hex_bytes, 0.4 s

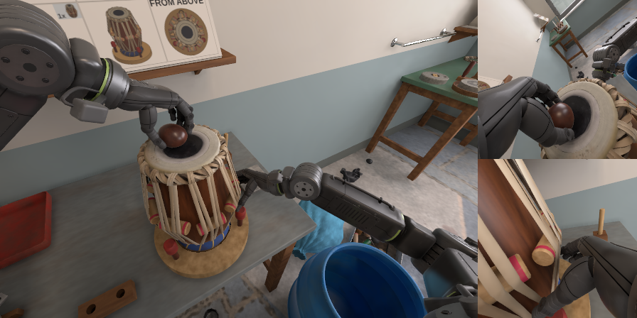R -22 443 338, -76 57 -31, -37 0 93, 81, tips 13 -11 103, 18 89 104, 3 90 105, -10 90 102, -24 88 86. L -117 219 298, 10 99 9, -71 13 -69, 41, tips 13 -12 104, 18 -65 105, 3 -67 105, -10 -63 102, -23 -62 92. Base. Head -14 43. Camera 1291, 0 68 73, 100 0 0

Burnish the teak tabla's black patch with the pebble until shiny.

80C7F98088008008000008008008008008008008008008008008008008008008008048987D9800800800AB47F47F87FF8008008008008008008007FF7F3800800800800800800800800
